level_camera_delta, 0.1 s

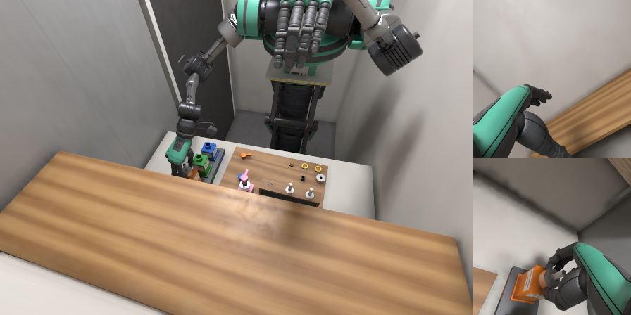R -234 693 496, 0 100 0, -53 0 -85, 27, tips 11 26 124, 25 68 125, 6 69 125, -10 41 57, -22 41 52. L 71 230 394, -14 87 -48, 24 50 83, 96, tips 15 12 123, 21 -106 124, 4 -106 125, -13 -107 122, -28 -104 102. Base. Camera 855, -6 78 62, 100 8 0

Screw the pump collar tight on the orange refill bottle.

R501501499500524500485t508524493i498489497m500488496r500501499l500501499 L500500500t500500500
